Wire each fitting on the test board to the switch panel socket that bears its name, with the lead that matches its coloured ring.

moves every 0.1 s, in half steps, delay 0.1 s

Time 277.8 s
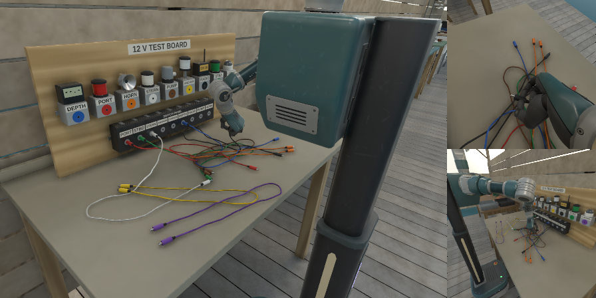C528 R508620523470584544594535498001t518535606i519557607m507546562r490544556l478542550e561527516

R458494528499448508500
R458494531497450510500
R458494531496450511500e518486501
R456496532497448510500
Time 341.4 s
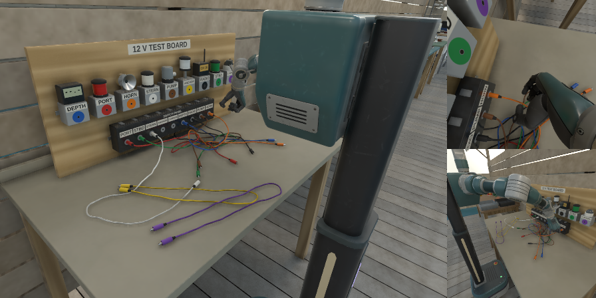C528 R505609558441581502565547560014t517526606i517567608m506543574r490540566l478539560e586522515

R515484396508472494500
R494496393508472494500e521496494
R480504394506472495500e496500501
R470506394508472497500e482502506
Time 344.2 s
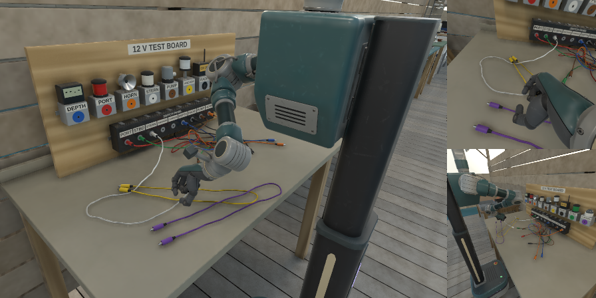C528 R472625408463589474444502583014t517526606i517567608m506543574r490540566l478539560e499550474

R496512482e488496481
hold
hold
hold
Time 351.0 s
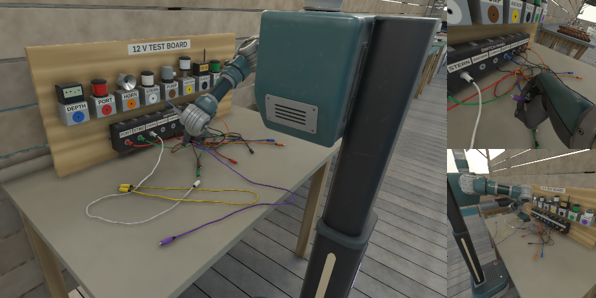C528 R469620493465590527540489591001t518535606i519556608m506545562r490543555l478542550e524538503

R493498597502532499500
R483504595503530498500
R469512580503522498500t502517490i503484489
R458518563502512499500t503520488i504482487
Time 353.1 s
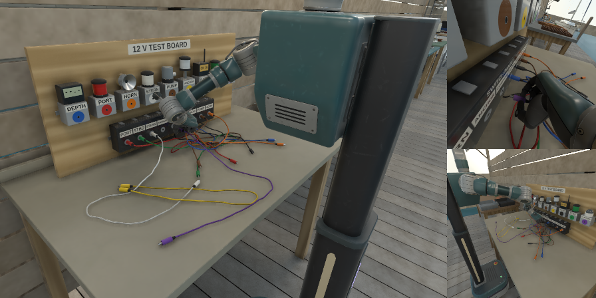C528 R458624524475589537564486576001t517535607i519557608m506545562r490544555l478542550e521540500

R489498509
R491498507503504500500
R491498505
R492500503
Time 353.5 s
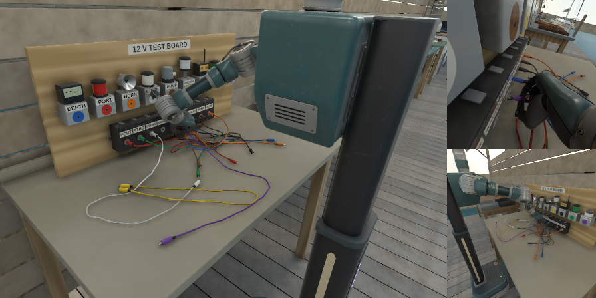C528 R455623527476588540568486572001t517535607i519557608m506545562r490544555l478542550e518542498

R494500502
R496498501501500502500
R497496500502502503500
R497496500505502506500t504519488i504482488m500500501
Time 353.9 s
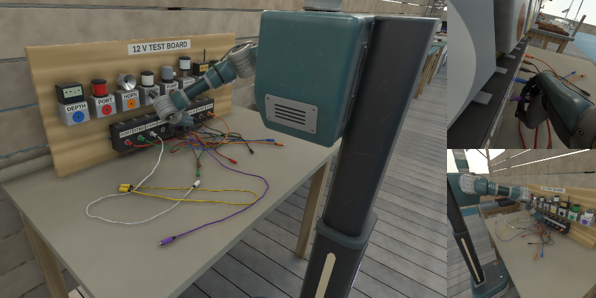C528 R454624528476588540568486572000t517535606i519557608m506545562r490544555l478542550e517542497

R496496501508502507500t504522485i504480485
R497498500508500507500t504522486
R498496501
Rt504524483i505477483
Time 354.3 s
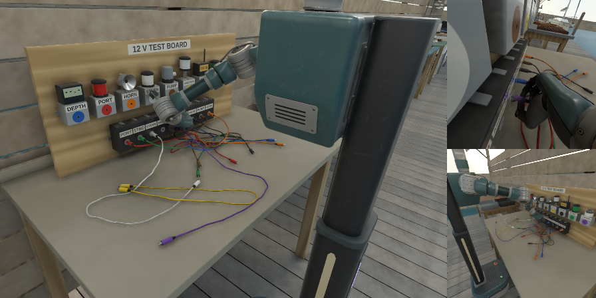C528 R453623528472585544569486571000t517536606i519557608m506545562r490544555l478542550e517543497

Rt505527480i506475480
Rt506529477i507473477
Rt506530476i507472476
R496494501
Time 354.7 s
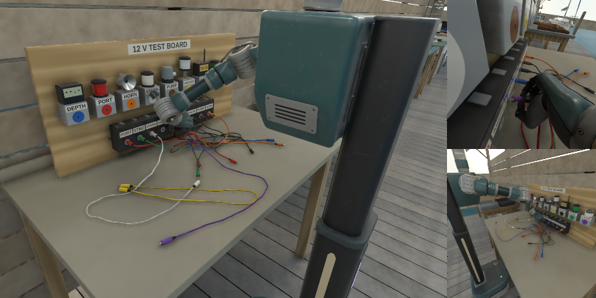C528 R453623528472585544569486571000t517536606i518557608m506545563r490544555l478542550e517543497

R494492505500498500500
R489490506
R489490506
R487492506
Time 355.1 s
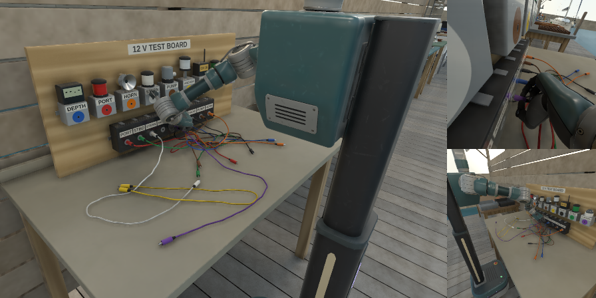C528 R453623529472585544569486571000t516537606i518557608m506545563r490544555l478542550e517542497

R485492507
R485492507
R487490506
hold
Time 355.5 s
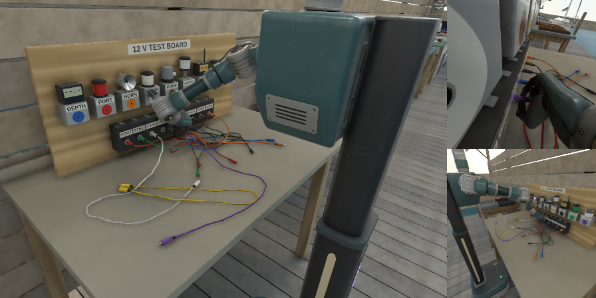C528 R452623529472586544569486571000t515537606i518558608m506545563r490544555l478542550e516543496

Ri508470475
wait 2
R492492503
R498494501
R502496499
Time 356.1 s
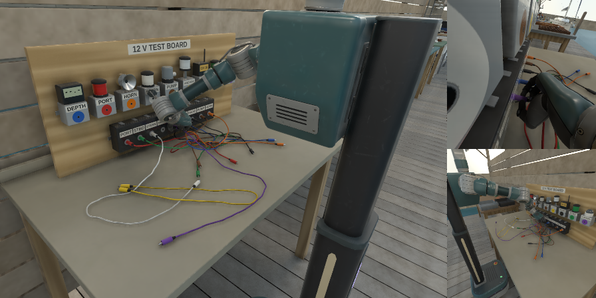C528 R451623529472585544569486571000t515538606i518558608m506545563r490544555l478542550e516543496

R505498496
R505498496
hold
R502496496t506526479i507472478m500500499
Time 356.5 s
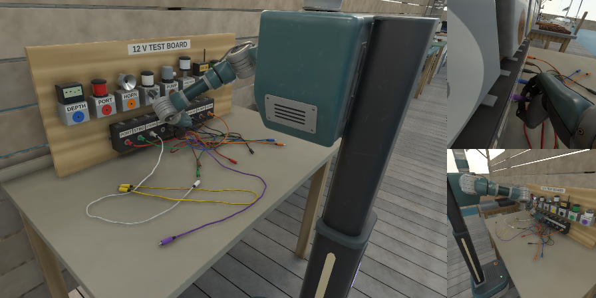C528 R452623529471585544568486572000t516537606i518558608m506545563r490544555l478542550e516542497

Rt505523483i506475482m500501498r500501498l500501499
Rt504521485i505477484
Rt504515490i504483489m500499502r500499501l500499501
Rt502503498i501497496m500499506r500497506l501497504
Rt501493501i499506499m500499508r500497508l501497506
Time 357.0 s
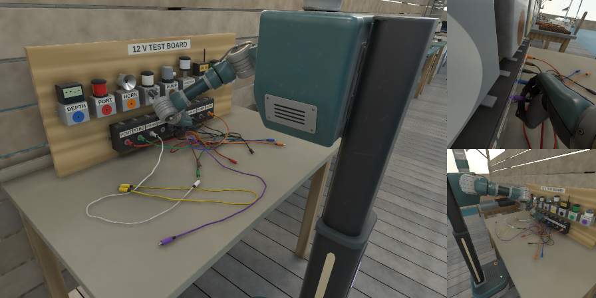C528 R452623529472585544569486572000t516537607i518557608m506545561r490544554l478542550e517542497

Rt501492501i499508499m500499510l501499505
Rt501492501i499508500l500499503
Rt500497499i499504500m500499504r500500502l500500502
Ri500500501m500500502r500500502
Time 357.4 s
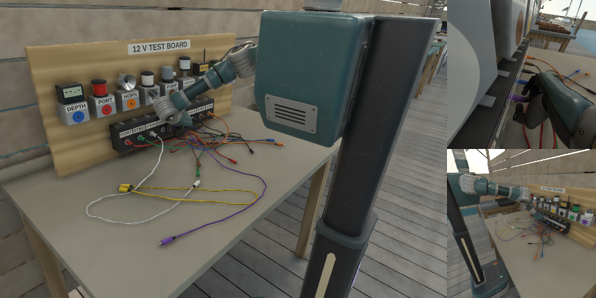C528 R452623529471585544569486571011t518528607i517566607m506543573r490541562l478539556e517542497

R502496496t500498499i500502500r500500502l501500502
R510482484t500498500r500500502
R521464471l501500502
R529454446r500499501
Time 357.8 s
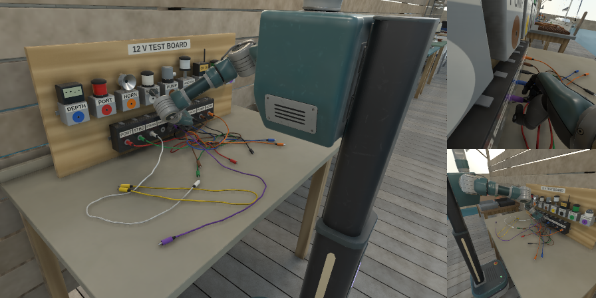C528 R453620527471585544568486572014t518526606i517568607m506543574r490541565l479539558e518541498

R531450427500496500500
R529458411498488501500
R525464406498480501500
R523472403496474501500
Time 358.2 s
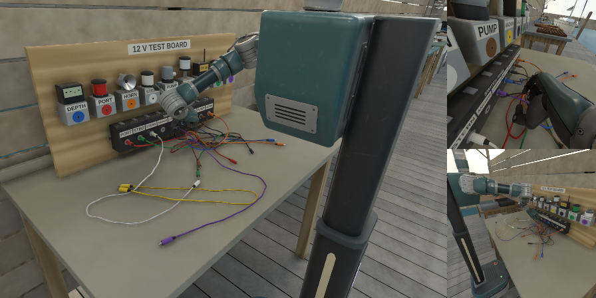C528 R460611512468585541564487576014t518526606i517568607m506543574r490540566l479539559e522535502

R519474401496472501500e493472501
R509484399494472499500e473468488
R496492398494472499500
R480504401494472499500
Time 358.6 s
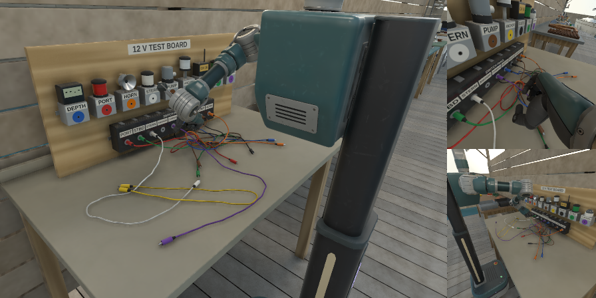C528 R463607491460586531548491587014t518526606i517568607m506543574r490540566l479539559e520530503

R467514406494472499500
R455522411494472499500
R447528417494472499500
R447534420494472499500
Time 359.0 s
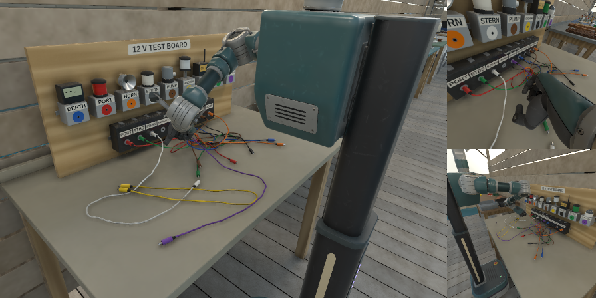C528 R455610471456588519529494596014t518526606i517568607m506543574r490540566l479539559e512532496

R447536422496472498500e468536459
R448542424496470498500
R450546427494470499500
R455548433494474499500
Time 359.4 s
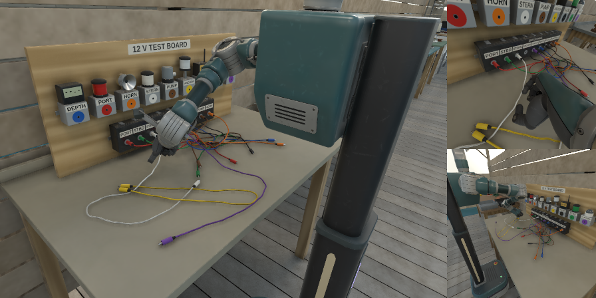C528 R444619455455589506508497600014t518526606i517568607m506543574r490540566l479539559e504538486

R463546443496478498500
R471536457497482500500
R479524470497486500500
R490512485
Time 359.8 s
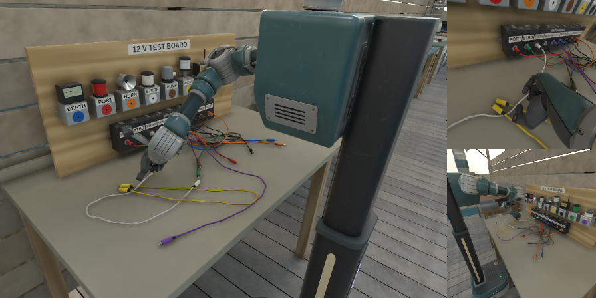C528 R436628444455589497493500600014t518526606i517568607m506543574r490540566l479539559e499544478

hold
hold
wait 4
R503498500
hold
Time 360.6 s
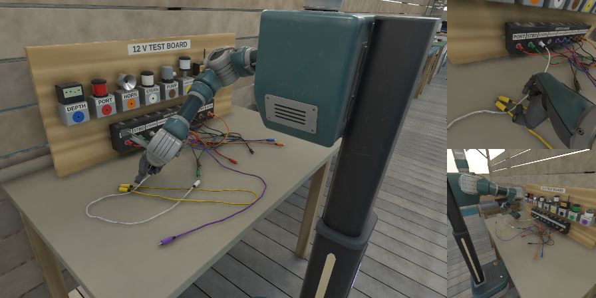C528 R436629442455589496491500600014t518526606i517568607m506543574r490540566l479539559e499544476

hold
R500500497
R499502498t500503500i500498500
R490510500t500505500i500496501
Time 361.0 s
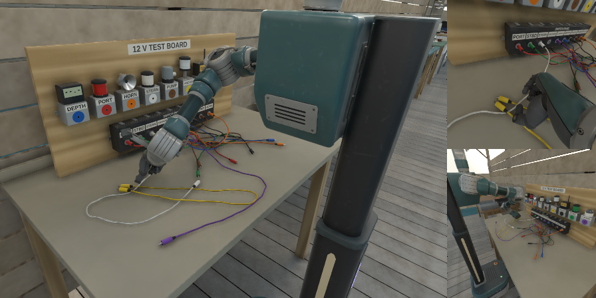C528 R436629443455589496491500600014t518526606i517568607m506543574r490540566l479539559e499544477

R481520502i500496501e503524490
R476530501500498500500i501495500e510542490
R477536503e513550487
R482534504t500501500e516546488
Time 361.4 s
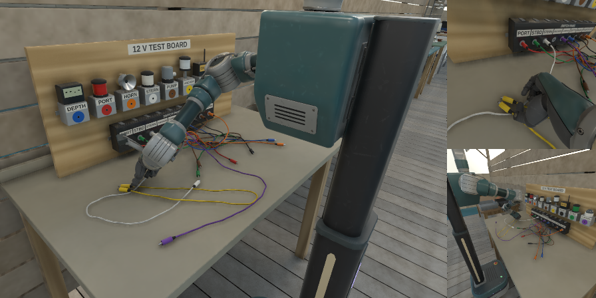C528 R432634443456589495490501600007t518531606i518563608m506543574r490540566l479539559e499549475

R493530501t500499499i500498499e510534487
R499522498501498502500t500502498i500495498m500500498r500501498l500500499e505520491
R500516497t500496500i499504500m499500500r500500501l500500501e502514493
R500508497t499493501i499509501m500500501r500500501l500500501e502510496
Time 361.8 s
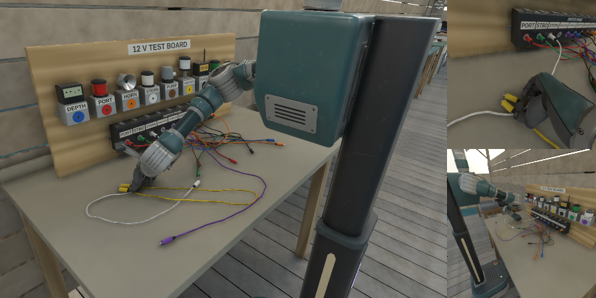C528 R430639444455589495490500599005t518532605i518560607m506543574r490540565l479539559e502556473

R501504494t499491503m500500501e505514496
R499504493t499493501e505518493
R495504491i500501500e505518491
R490504490e503518488
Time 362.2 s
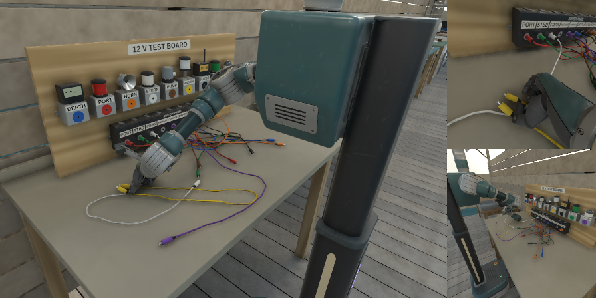C528 R430640443455589495489500599015t517526606i517569608m506543574r490540566l479539560e503558473

R485504491e500518484
R481504492e499518483
R481504495e498516481
R488506494502502499500e498510484
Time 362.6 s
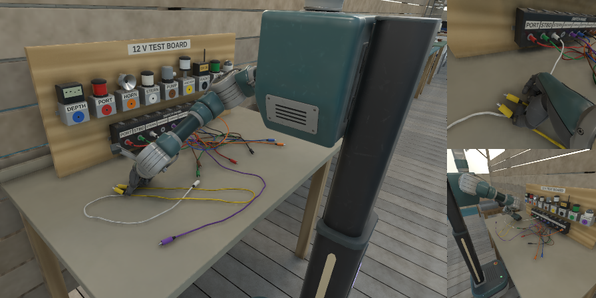C528 R426640442455589495489500599017t516523606i517569608m506543574r490540566l479539560e504561471

Rt501499502e500506490
Rt501503501i500495500
Rt501504501e506512495
Rt501504500i500495500
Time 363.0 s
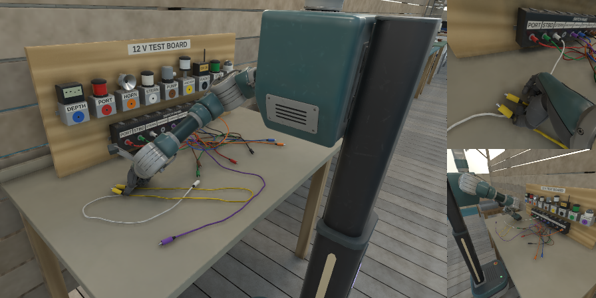C528 R425640442456590495489500599015t516524606i517566608m506543574r490540566l479539560e504563470

Rt501504500i501495500
Ri501495500
Ri501495500
R500504500t500498501i500495500
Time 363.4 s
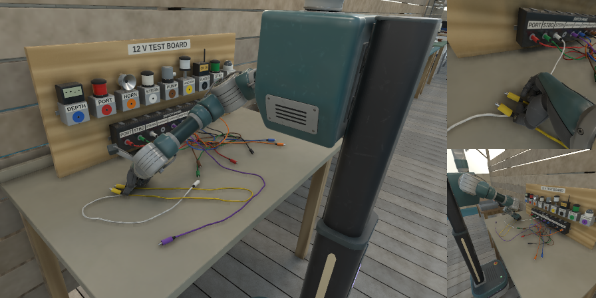C528 R425640442456589495489500599009t517527606i518560608m506543574r490540566l479539560e504564469

Ri501495500
Ri501495500
Rt500499500i501495499
Ri500495499
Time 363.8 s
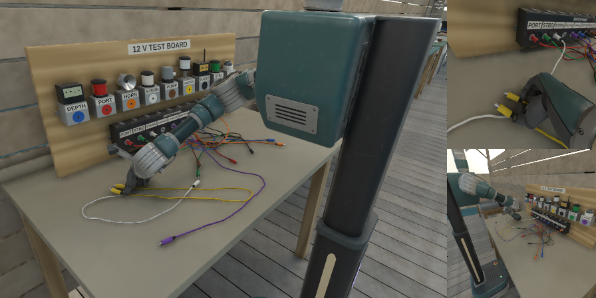C528 R425640442456589495489500599008t517526606i519555608m506543574r490540566l479539560e504564469

Ri500495499
Ri500496499
Rt500502500i500499499l500500499
Rt500505499i501497498m500500498r500500498l500500498
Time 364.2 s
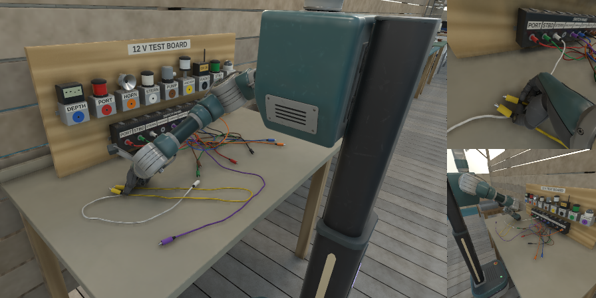C528 R425640442456589495490500599005t518526606i520549607m506543574r490540566l479539560e504564469

Rm500500497r500500497l500500497
Rt500505499m500500497r500500497
Rt500505499i501496498m500500497r500500497l501501498
Rt500505499i501495497m500500497l501501498
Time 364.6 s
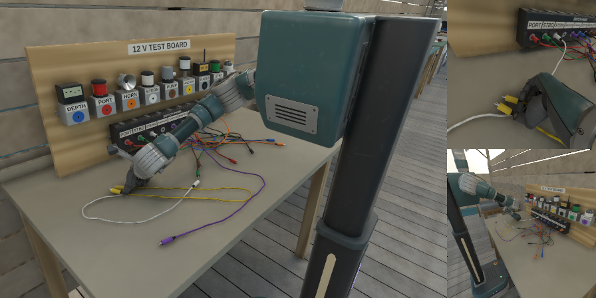C528 R425640442456589495489500599001t518530605i520549607m506543572r490540564l478539557e504564469

Rt499505498i500493496m500500497r500501498e506510498
Rt499506497i497492495r500501498l500500498
Rt500506496i498491494m500501498r500501498
Rt500507497i502490494m500501498r500501498l500501498
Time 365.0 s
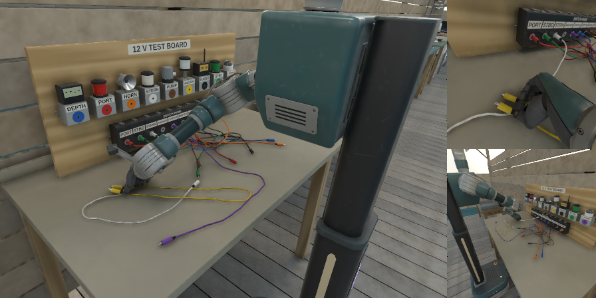C528 R425640442456590495490500599000t519533606i520550608m506543568r490541561l479540555e505565469

Rt499507496i502490493m500501498r500501498
Rt499508495i502489492m500500498r500501498l500501498
hold
Rt499510494i502488491m500500498r499501498
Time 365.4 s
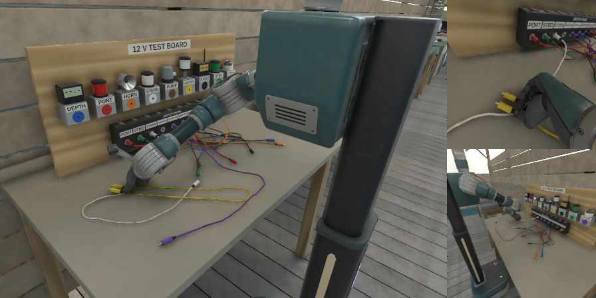C528 R425640442456589495490500599000t519534607i520550608m506544565r490542558l478541553e505565469

hold
hold
hold
hold
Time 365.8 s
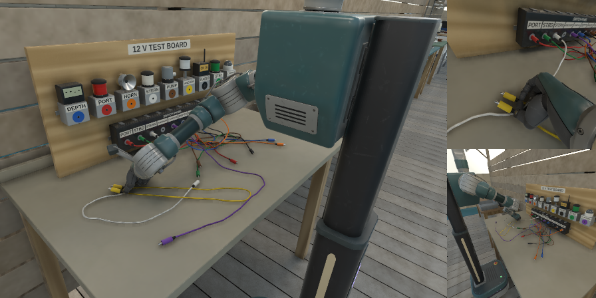C528 R425640442456589495490500599000t520534607i520550608m506545564r489543557l478541552e505565469

hold
hold
hold
hold
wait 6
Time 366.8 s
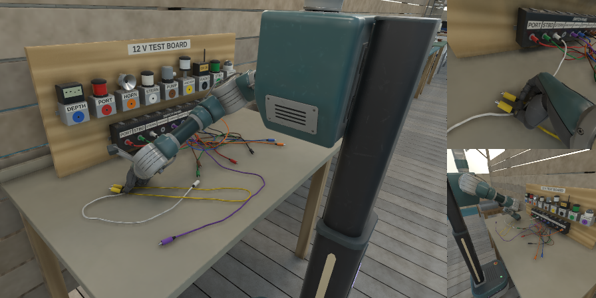C528 R425640442456589495490500599000t520534607i520550608m506545564r489543557l478541552e505565469

hold
hold
hold
hold
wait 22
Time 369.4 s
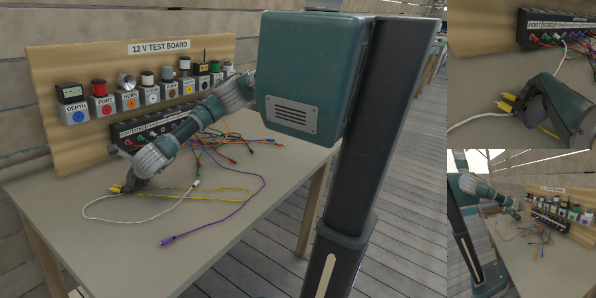C528 R425640442456589495490500599000t520534607i520550608m506545564r489543557l478541552e505565469

hold
hold
hold
hold
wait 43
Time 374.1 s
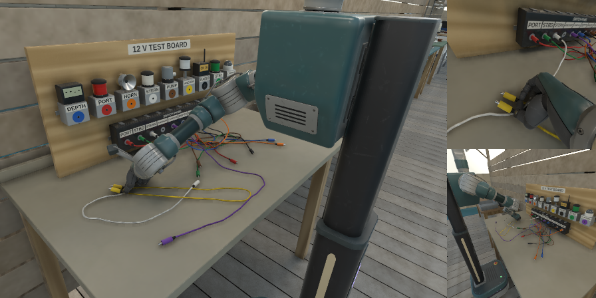C528 R425640442456589495490500599000t520534607i520550608m506545564r489543557l478541552e505565469

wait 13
R502500499
hold
hold
R500500497
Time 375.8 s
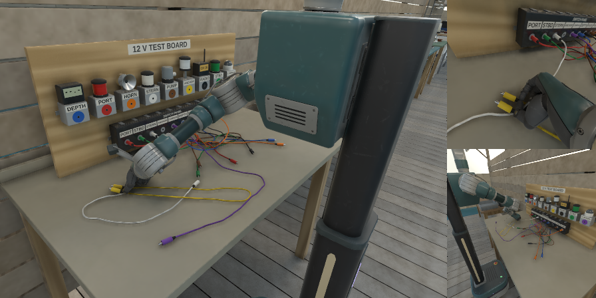C528 R425640442456590495490500599000t520534607i520550608m506545564r489543557l478541552e505565469

R502500499
hold
hold
hold
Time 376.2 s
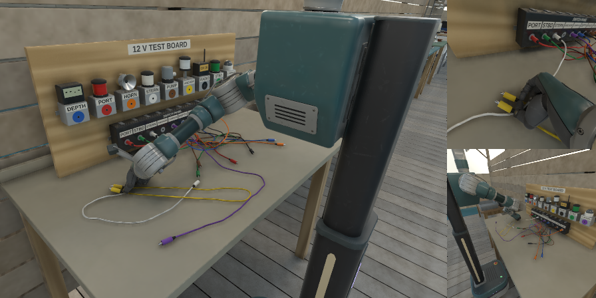C528 R425640442456590495490500599000t520534607i520550608m506545564r489543557l478541552e505565469

Rm500501499r500500499l500500499
Rt499508496i502491493m500500501r501500500l501500500
Rt499502499i500502497m500499505r500500503l501499504
Rt498497499i498512499m500497507r500499504l501497505
